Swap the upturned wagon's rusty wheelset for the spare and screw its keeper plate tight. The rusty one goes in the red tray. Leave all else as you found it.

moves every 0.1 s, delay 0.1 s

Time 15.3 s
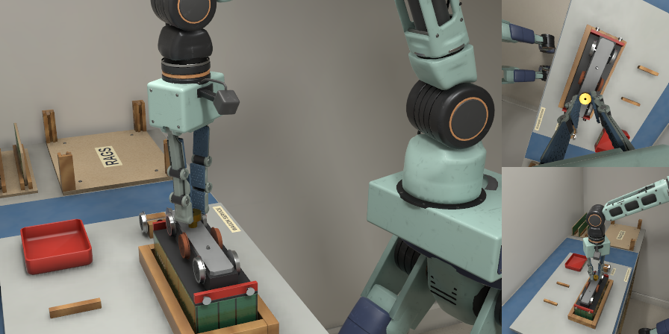C523 R478605473500600500466500406025e549503514

R500500500500448500500
R501500500500446500500
R501500500499446500500
R500500501499447500500
R500499501500447500500
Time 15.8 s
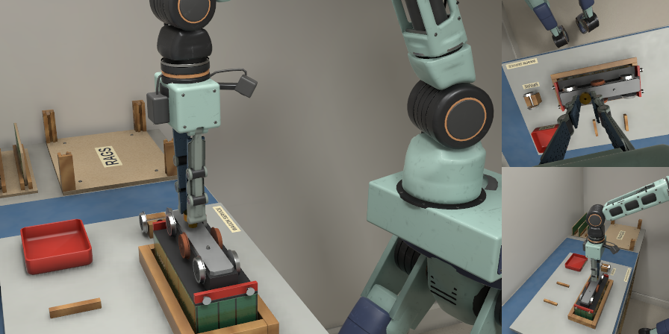C523 R478605473500600500560500420025e548503516

R500499501500448499500
R500499501500446499500
R500499501500447500500
R500499501500446500500
R500499500500447500500
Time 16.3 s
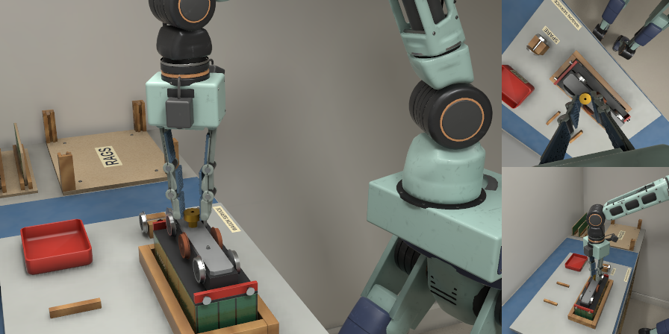C523 R478604473500600500600500507025e546503518

R500499500499447500500
R500499500499446500500
R500499500500447500500e495502509
R500499500500447500500
R499499500499446500500
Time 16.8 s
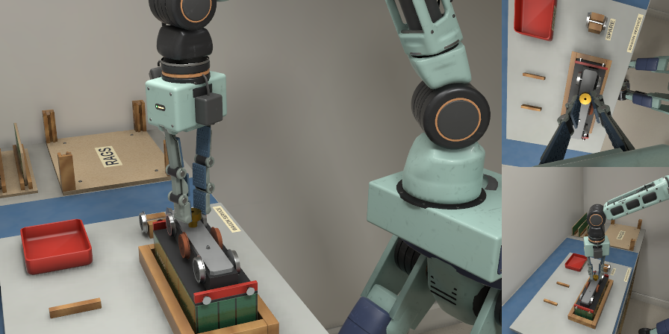C523 R478604473500600500549500587025e544504522

R499499500499450500500
R499499500499466500500
R500499500500484500510
R500499500500494500508
hold
